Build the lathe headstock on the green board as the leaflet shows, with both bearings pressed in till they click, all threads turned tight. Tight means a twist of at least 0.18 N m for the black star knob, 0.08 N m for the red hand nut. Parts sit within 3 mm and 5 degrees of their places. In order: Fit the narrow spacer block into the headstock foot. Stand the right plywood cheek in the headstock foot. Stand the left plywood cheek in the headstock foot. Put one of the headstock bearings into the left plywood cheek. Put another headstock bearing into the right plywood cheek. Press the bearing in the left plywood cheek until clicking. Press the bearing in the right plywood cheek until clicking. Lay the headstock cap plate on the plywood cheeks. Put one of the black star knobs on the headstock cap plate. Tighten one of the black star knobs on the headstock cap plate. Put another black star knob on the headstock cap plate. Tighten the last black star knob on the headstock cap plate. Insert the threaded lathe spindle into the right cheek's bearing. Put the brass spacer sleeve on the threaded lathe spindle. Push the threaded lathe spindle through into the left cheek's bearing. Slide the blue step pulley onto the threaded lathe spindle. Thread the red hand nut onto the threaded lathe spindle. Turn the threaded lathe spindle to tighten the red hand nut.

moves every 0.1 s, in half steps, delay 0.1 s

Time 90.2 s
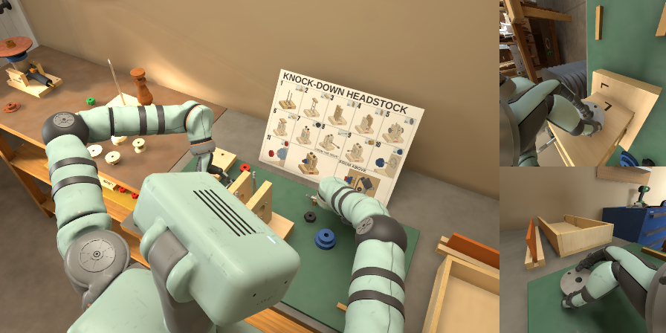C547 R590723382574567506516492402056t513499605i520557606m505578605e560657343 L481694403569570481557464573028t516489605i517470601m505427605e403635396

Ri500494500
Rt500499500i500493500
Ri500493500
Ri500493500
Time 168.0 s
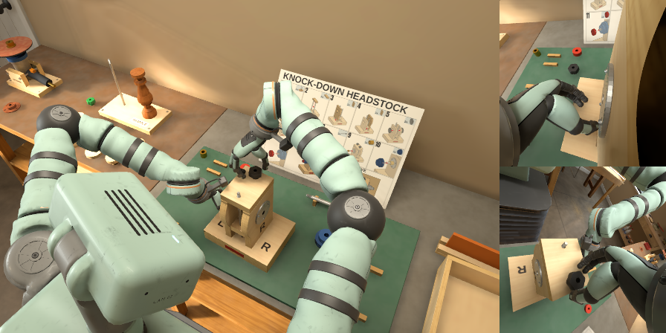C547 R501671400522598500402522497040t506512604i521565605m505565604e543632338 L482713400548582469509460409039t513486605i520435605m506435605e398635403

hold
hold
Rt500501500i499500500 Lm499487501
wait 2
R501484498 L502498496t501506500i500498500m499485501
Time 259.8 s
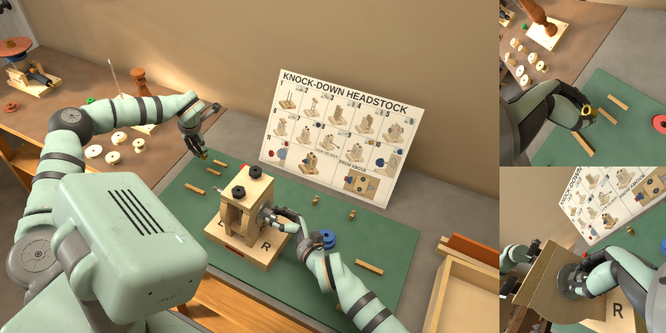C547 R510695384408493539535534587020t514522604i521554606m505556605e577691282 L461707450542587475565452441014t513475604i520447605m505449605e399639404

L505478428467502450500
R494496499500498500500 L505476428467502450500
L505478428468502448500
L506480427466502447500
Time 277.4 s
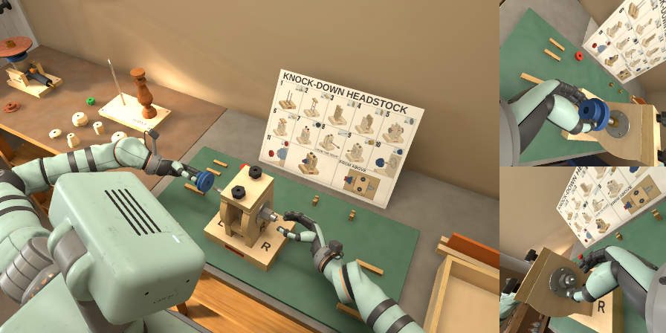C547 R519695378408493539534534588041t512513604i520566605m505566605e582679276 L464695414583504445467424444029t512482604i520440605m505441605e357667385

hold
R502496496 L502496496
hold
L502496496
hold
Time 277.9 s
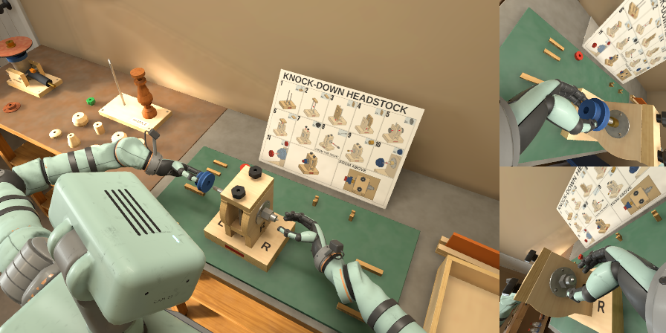C547 R519695378408493539534534588041t512513604i520566605m505566605e582678276 L464695414583504445467424444029t512482604i520440605m505441605e357667385

hold
R491496504
R481496511
R471498517
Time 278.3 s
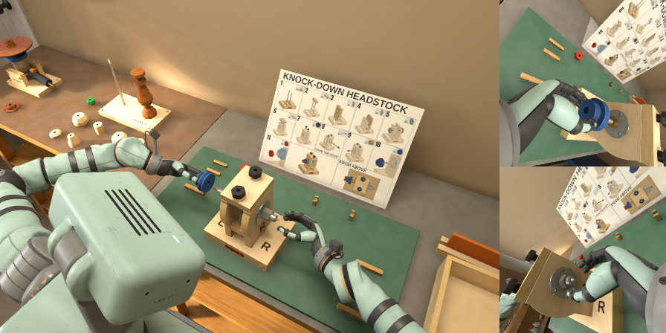C547 R519695379408494539534534588041t512513604i520566605m505566605e582679276 L464695414583504445467424444029t512482604i520440605m505441605e357667385

R465498520
R469498518
R477498511
R487496504
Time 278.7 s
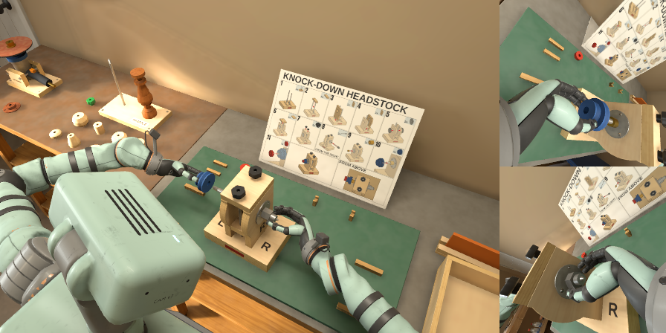C547 R512695383408493538534534588041t512513604i520566605m505566605e579686281 L464695414583504445467424444029t512482604i520440605m505441605e357667385

Lt503485496
hold
hold
hold
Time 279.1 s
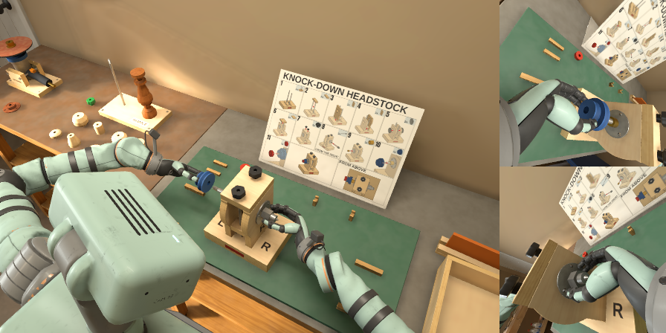C547 R510695384408494539534534588041t512513604i520566605m505566605e578688282 L464695414583504445467424444029t513482604i520440605m505441605e357667385

Rt500503500i500498500m500498500
Rt500505500i500495500m500496500
Rm500495500
Rt500504500i500496500m500496500
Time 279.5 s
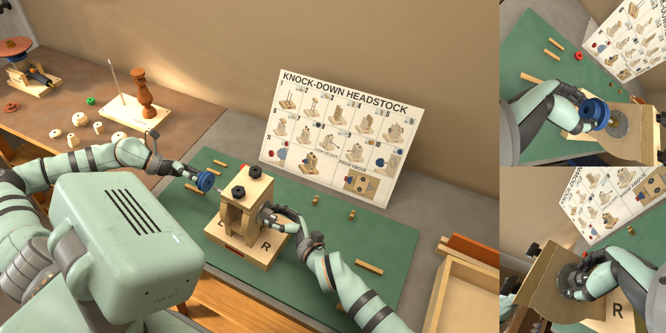C547 R510695384408494539534534588035t512516604i520563605m505564605e578688282 L464695414583504445467424444029t513482604i520440605m505441605e357667385

Rt500504500i500496500m500496500
Rt500504500i500496500m500496500
Rt500504500i500496500m500496500
Rt500504500i500496500m500496500
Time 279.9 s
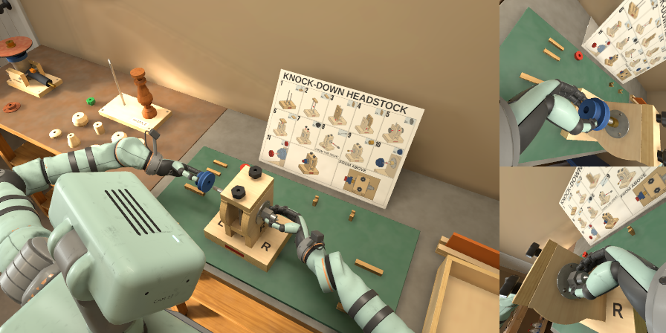C547 R510695384408493539534534588026t513520605i520559605m505559605e578688282 L464695414583504445467424444029t513482604i520440605m505441605e357667385

Rt500499500i500496500m500496500
Ri500496500m500501500
Rt500505499i500499500m500499500
Rt501513497i500498499m500496498
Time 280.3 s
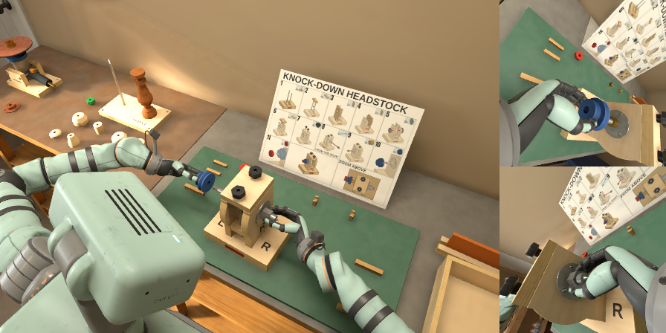C547 R510695384408494539534534588025t513519605i520556605m505557605e578688282 L464695414583504445467424444029t513482604i520440605m505441605e357667385

Rt501515497i499497499m500495498 Lt501486497
Rt501510498
Rt501510498i499496499
Rt501510497m500494498
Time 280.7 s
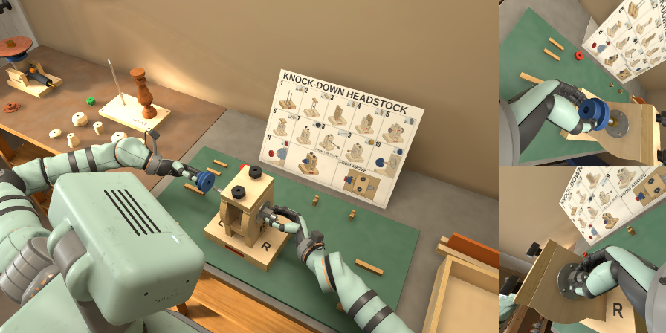C547 R510695384408494539534534588022t513522604i520556605m505557605e578688282 L464695414583504445467424444029t513482604i520440605m505441605e357667385

Rt500512497i500494498m500493498
hold
hold
R501498498i499495499
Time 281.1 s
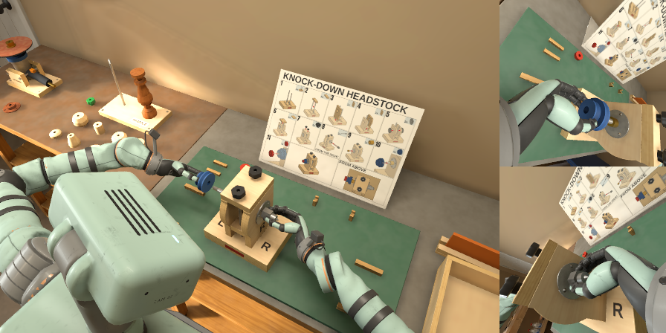C547 R510695384408494539534534588021t513522604i520555605m505557605e578688282 L464695414583504445467424444029t513482604i520440605m505441605e357667385

Rt500513496
hold
Rt501515496i499495499m499493498
Rt501517495i499494498m499492497
hold
L505498494
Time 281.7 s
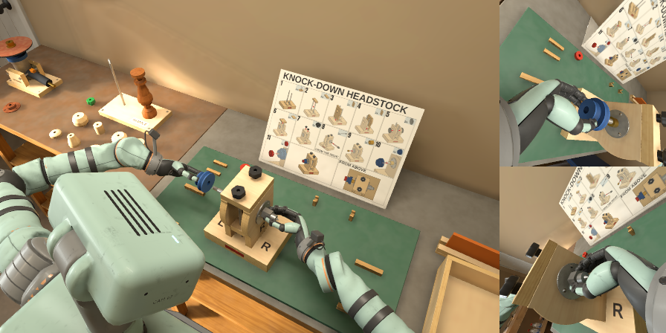C547 R510695384408494539535534588020t513522604i520555605m505556605e578688283 L464695414583504445467424444029t513482604i520440605m505441605e357667385

L511498488500498500500
L515498483
L515498483
L513498487
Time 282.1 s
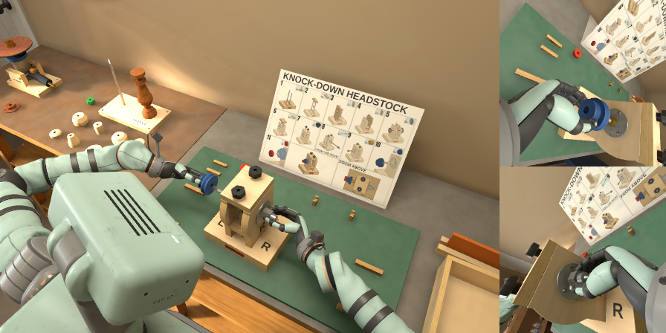C547 R510695384408494539535534588020t513522604i520554605m505556605e578688283 L466695412584504446468424444029t513482604i520440605m505441605e358667386

L512498490t500486497
L508496493500498500500
hold
hold
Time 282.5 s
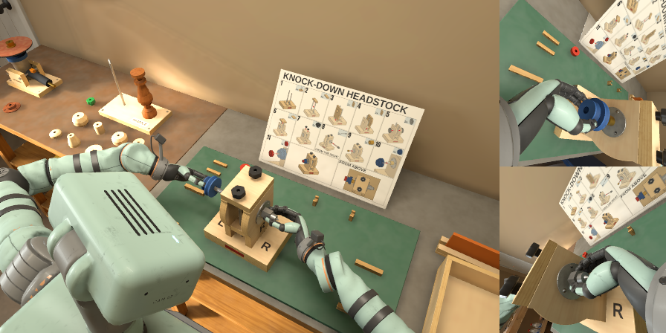C547 R510695384408494539534534588020t513522604i520554605m505556605e578688283 L469695410584504446468423444029t512482604i520440605m505441605e359667387

hold
L502496496
L508496493
L512498490
L514498489
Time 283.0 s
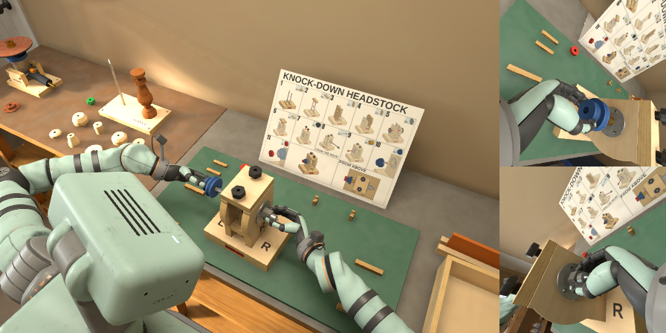C547 R510695384408494539535534588020t513522604i520554605m505556605e578688283 L470695410584504446468424444029t512482604i520440605m505441605e359667387

L519496485
Rt499516495 L522496482
L522496484
L521494486
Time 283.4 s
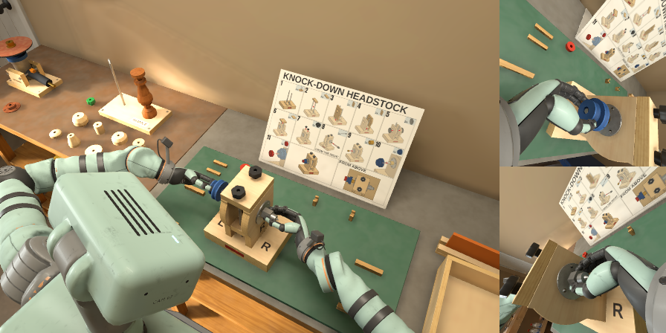C547 R510695384408494539535534588020t513522604i520554605m505556605e578688283 L474695407584504446468423444029t512482604i520440605m505441605e361668388

L515496488t503486497
R499500497 L508498493
hold
hold
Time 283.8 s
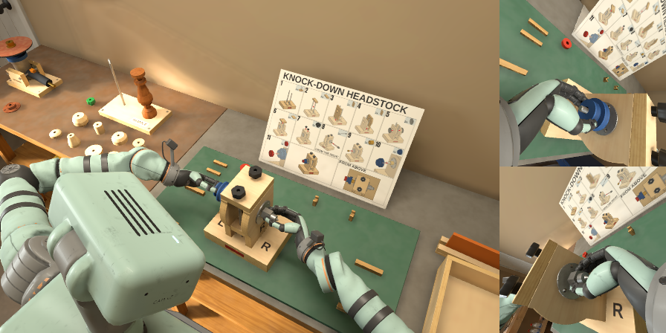C547 R510695384408493539535534588020t513522604i520554605m505556605e578688283 L477695405584504446468424444029t512482604i520440605m505441605e363668390

hold
Lt501493499i500504500m500504499
Lt499500500i500501500m500501500
Lt500501500i500499500m500499500
Lt500502500i500499500m500498500
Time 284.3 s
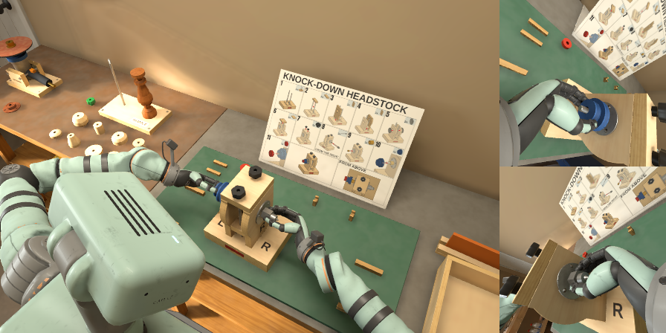C547 R510695384408493539535534588020t513522604i520554605m505556605e578688282 L477695405584504446468424444030t512483604i520439605m505441606e363668390

Lt501502500i500498500m500497500
Lt501502500i500497500m500497500
Lt501509500i500491499m500489499
Lt500510501i500490500m500488500
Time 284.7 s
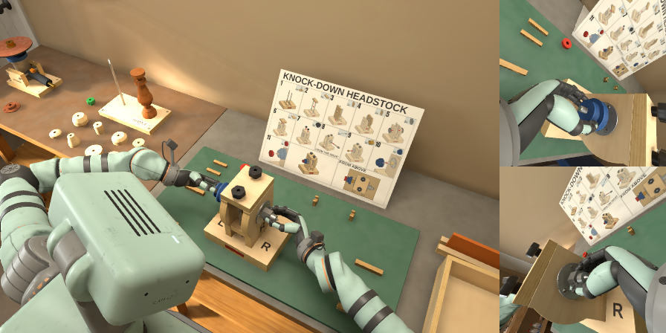C547 R510695384408493539535534588020t513522604i520554605m505556605e578688283 L477695405584504446468424444036t512486604i520436605m505437606e363668390

Lt500508500
Lt500504500
hold
hold
L497496501
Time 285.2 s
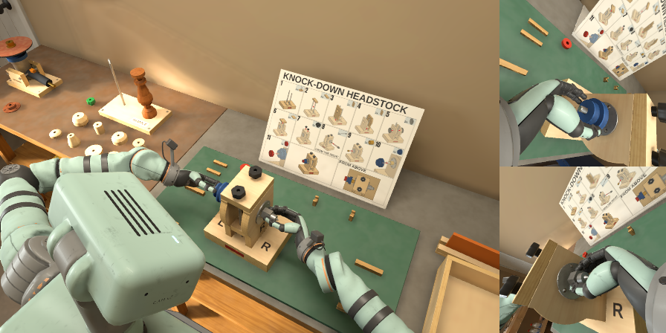C547 R510695384408493539535534588020t513522604i520554605m505556605e578688283 L477695405584504446468424444055t512495604i520427605m505426606e363668390

L491496504i500499500
L476498512
L458498526
L453496528
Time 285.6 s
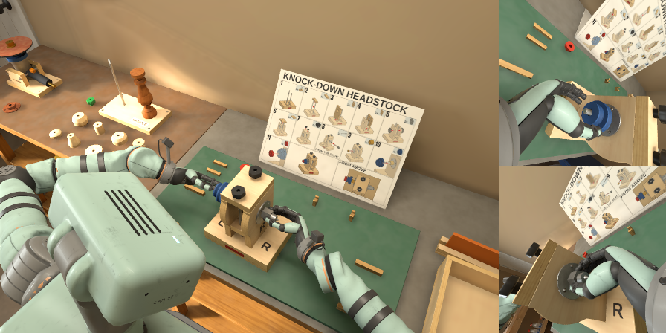C547 R510695384408493539535534588020t513522604i520554605m505556605e578688283 L474695407584505446468424444056t512495604i520427605m505426606e362668389

L459496524
L475498514
L490498506
hold
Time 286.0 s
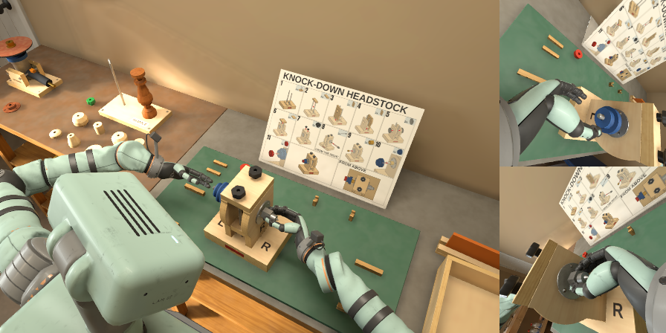C547 R510695384408494539535534588020t513522604i520554605m505556605e578688282 L466695412584504446468424444056t512495604i520426605m505426606e357667385

hold
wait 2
L497484492486492506500t500496500i500504500m500505500
L496468487471484512500t500494500i499502500m500502499
L493458483457476519500t500497500m500502500
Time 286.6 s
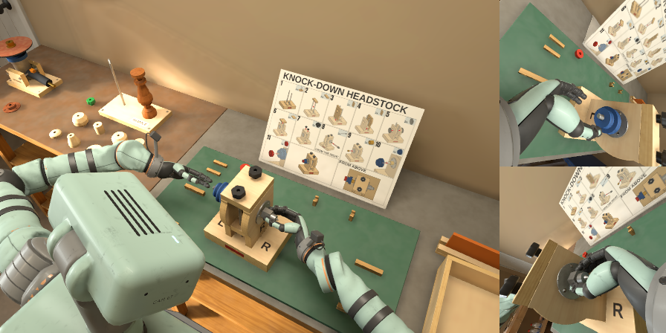C547 R510695384408493539535534588020t513522604i520554605m505556605e578688283 L465694412585504448471420447055t513494604i520427605m505427606e357665385

L490456479445470524500t500498500i500501500m500502500
L491464478442466527500t500492500i500505500m500505500
L491474478440466526500t500498500i500501500m500501500
L491484478440466526500t500501500i500501500m501500500
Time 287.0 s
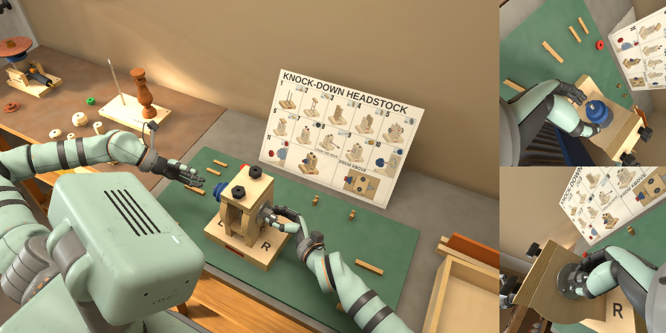C547 R510695384408493539535534588020t513522604i520554605m505556605e578688283 L464686409593502464491404472048t513491604i520429605m505430605e355653384

L491490478440466526500
L491496478440466526500
L491502478440466526500
L493506479440466526500
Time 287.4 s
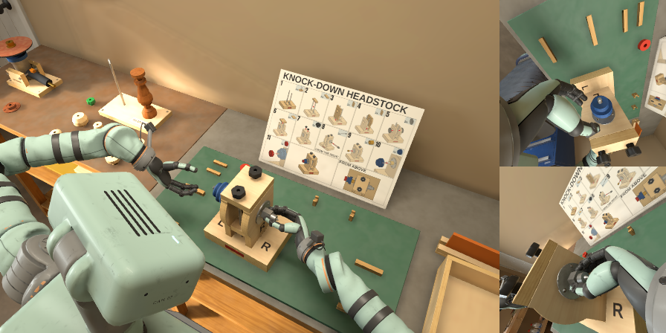C547 R510695384408493539535534588020t513522604i520554605m505556605e578688283 L462684405599511491513404525046t513490604i520431605m506431605e355647384

L493506479441466524500
L488502485444464523500
L481498493447460520500
L478494509453452517500
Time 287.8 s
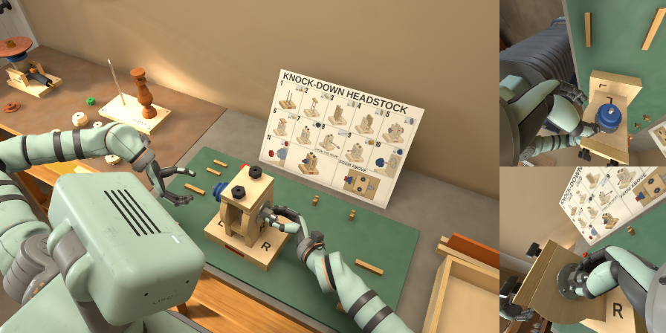C547 R510695384408493539535534588020t513522604i520554605m505556605e578688283 L460686402595529509515428568047t512490604i520431605m506431605e356647385

L478492522460444513500
L486492533463440511500
L498496539465442512500
L513500545465442512500e516502517
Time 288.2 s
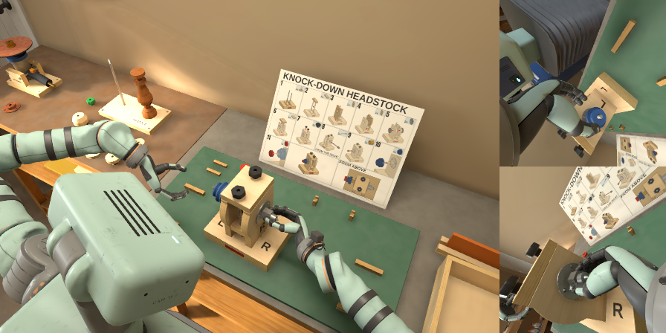C547 R510695384408494539535534588020t513522604i520554605m505556605e578688283 L455686407582546534488455589047t513490604i520431605m506431605e353643381

L523504547465440512500
L531508549465440512500
L539512551463438511500
L546516555462436512500
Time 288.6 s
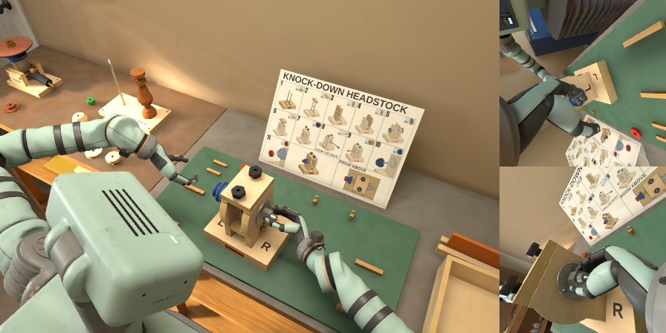C547 R510695384408494539535534588020t513522604i520554605m505556605e578688282 L459688419558564551451477584047t513490604i520431605m506431605e359644387

L553520556462436512500
L555522555465436512500
L554524552465438512500
L555528550465438512500
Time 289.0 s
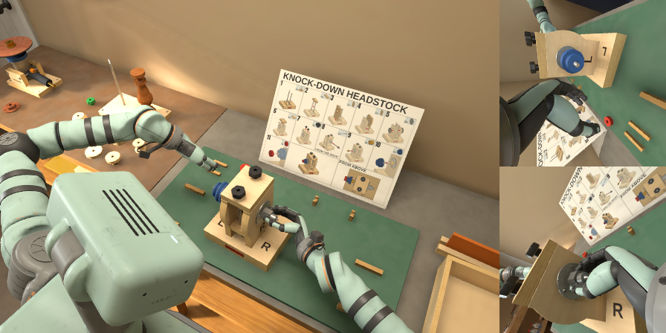C547 R510695384408494539535534588020t513522604i520554605m505556605e578688282 L467693430530581551421491561047t513490604i520431605m506431605e373648397

L558534549465438512500
L561536548464438513500
L559540548462436512500
L558544545462436512500
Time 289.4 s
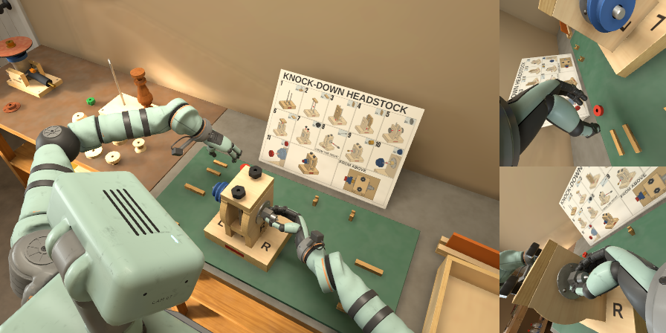C547 R510695384408494539535534588020t513522604i520554605m505556605e578688282 L480702443498595530401494514047t513490604i520431605m506431605e393651404

L556544539465438512500
L544536529473450509500
L529526517481464506500
L514512507491480504500
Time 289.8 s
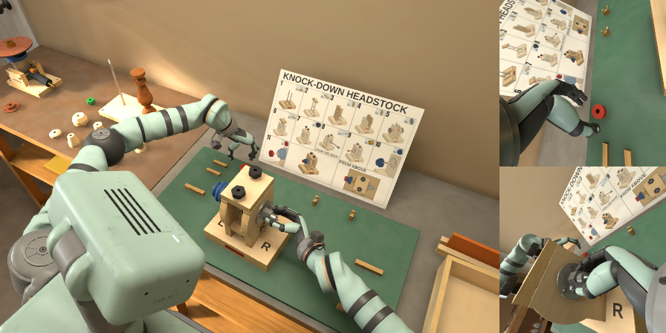C547 R510695384408493539535534588020t513522604i520554605m505556605e578688282 L491710450484599502404485477047t513490604i520431605m506431605e416655405

Ri498494498m501492497 L504504502
hold
hold
hold
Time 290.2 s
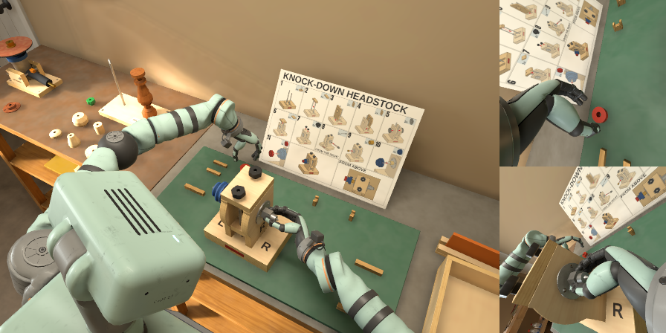C547 R510695384408493539535534588021t513522604i520554604m505556605e578688282 L493713452482598493408481466047t513490604i520431605m506431605e422656404

hold
hold
L497498496
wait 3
L498506499
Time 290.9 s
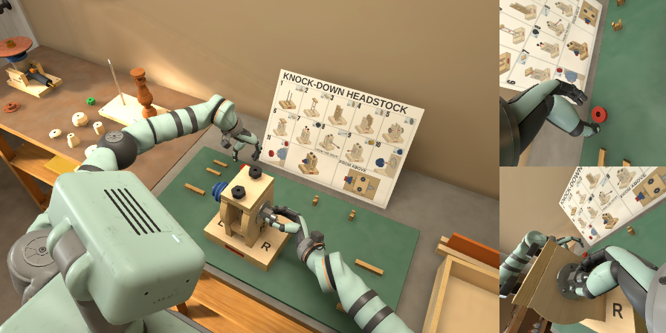C547 R510695384408494539535534588021t513522604i520555604m506556605e578688282 L493713452482598494408481466047t513490604i520431605m506431605e421656404

L498516499
L497526496
L497532496
L498530499
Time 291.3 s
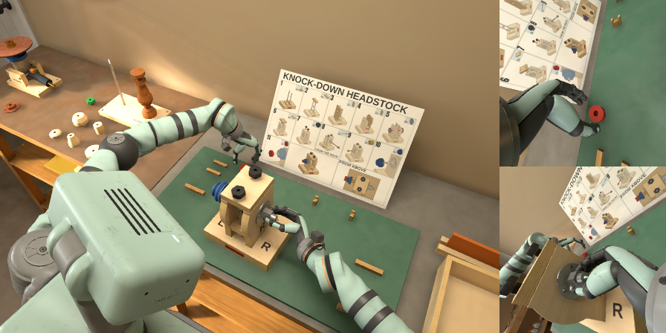C547 R510695384408494539535534588021t513522604i520555604m506556605e578688282 L493717452482598493408481466047t513490604i520431605m506431605e422659404

L498524499
L497514496
L497508496
hold
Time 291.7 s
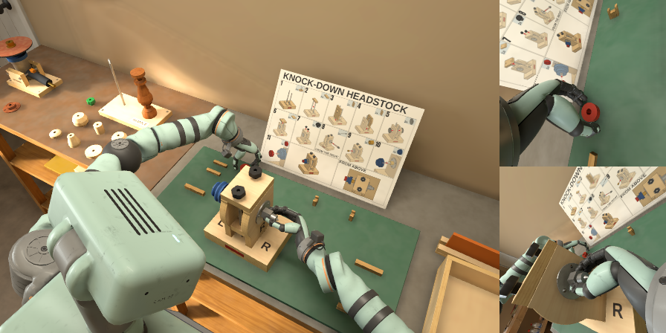C547 R510695384408494539535534588021t513522604i520555604m506556605e578688282 L493723452482598493408481466047t513490604i520431605m506431605e423662404

hold
L499498497
hold
Lt500497500i500503500m499503500
Lt500495500i500505500m499505500
Lm500505500
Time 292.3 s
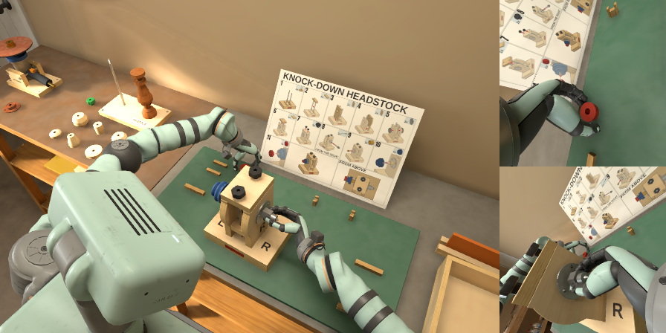C547 R510695384408494539535534588021t513522604i520555604m506556605e578688282 L493724452482598494408481466044t513489604i520432605m505432605e423662404

Lt500496500i500505500m500505500
Lt500496500i500505500m500505500
Lt500496500i500505500m500505500
Lt500496500i500505500m500505500
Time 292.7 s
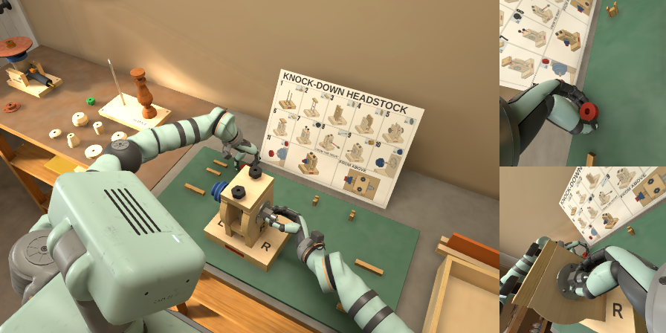C547 R510695384408494539535534588021t513522604i520555604m506556605e578688282 L493724452482598494408481466034t513485604i520438605m505438605e423663404

Lt500496500i500506500m500505500
Lt500501500i500501500m500505500
Lt500499500i500502500m500501500
Lt501493499i499504499m500502499
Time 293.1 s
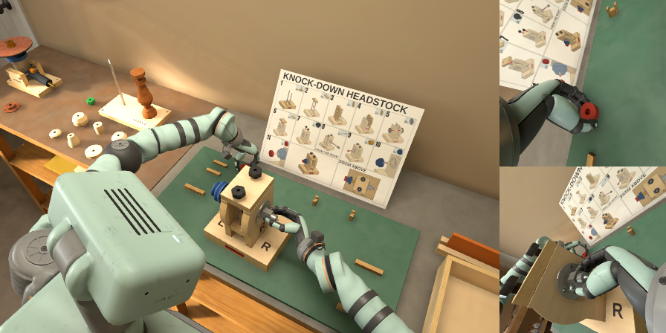C547 R510695384408494539535534588021t513522604i520555604m506556605e578688282 L493724452482598494408481466029t513484605i520442606m505443606e423663404

Lt501485497i499507498m500504498
Lt501481495i499509497m500507497
Lt501483496
Li499510498m500508497
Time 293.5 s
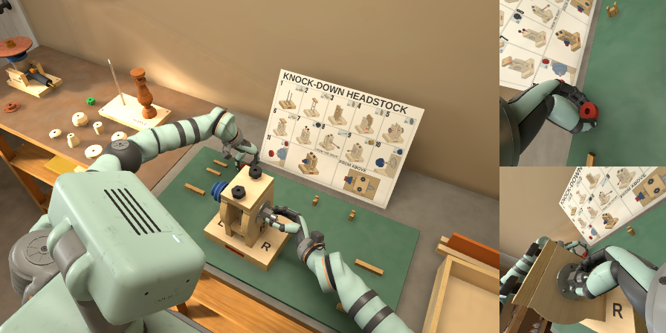C547 R510695384408494539535534588021t513522604i520555604m506556605e578688282 L493724452482598494408481466025t513481604i520442605m505443605e423663404

hold
hold
L499488497
L499476497
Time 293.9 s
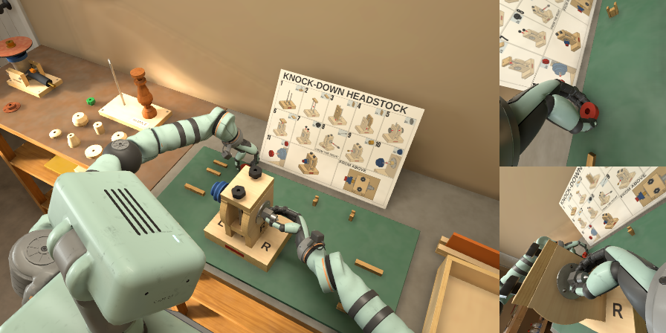C547 R510695384408494539535534588021t513522604i520555604m506556605e578688282 L493724452482598493408481466025t513481604i520443606m506444605e423663404

L499460497
L498446495502504496500
L497444487510514489500
L499450479521526481500
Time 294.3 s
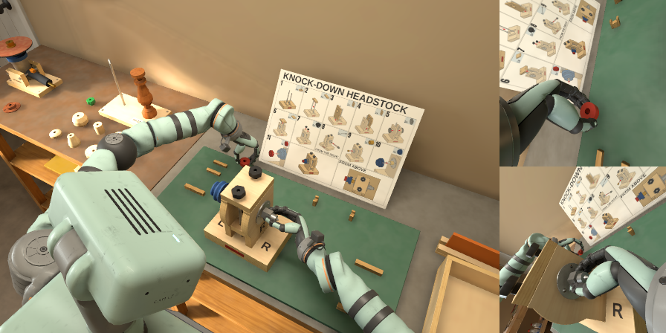C547 R511695384408493539535534588021t513522604i520555604m506556605e578688282 L493715451484599496407484468025t513481604i520443606m506444605e421658404

L496456473528538476500
L491462469530544471500
L487466469533544470500e422512499
L481468470533544470500e425516494
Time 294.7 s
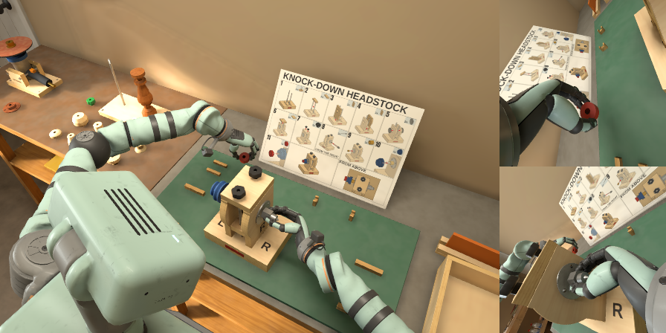C547 R510695384408494539535534588021t513522604i520555604m506556605e578688282 L493707447502599516400503491025t513481604i520443606m506444605e405657405

L477470470533546470500
L471470472533546470500
L469476473531544469500
L466478474531544469500
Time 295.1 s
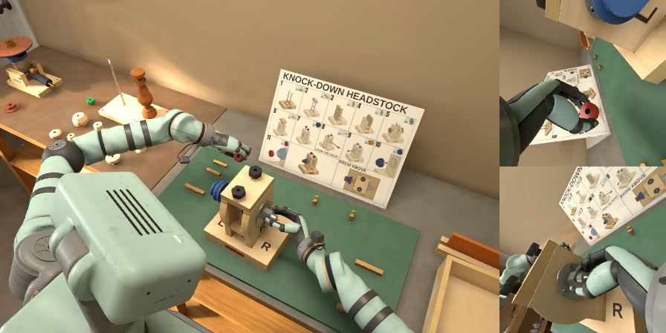C547 R510695384408494539535534588021t513522604i520555604m506556605e578688282 L489699441536586537409524533025t513481604i520443606m506444605e389661403

Rt500517495i499495499 L465480476533544470500t502483496m499507498
L463482475532544471500
L461486476530544471500
L461488476531544469500
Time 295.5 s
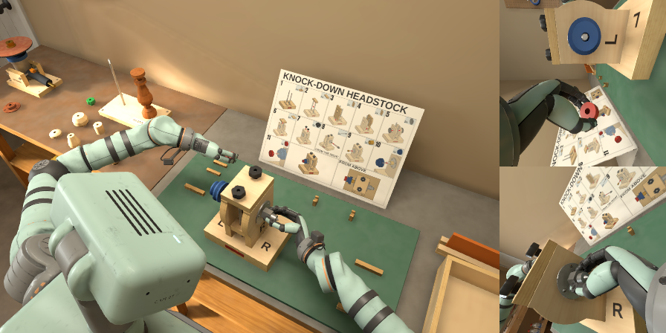C547 R510695384408494539535534588021t513522604i520555605m506556605e578688282 L482695435566565539432529567025t513481604i520443606m505444605e378672397

L461490476533544470500
L462492474534546468500
L462494474534546468500
L464496473533546470500
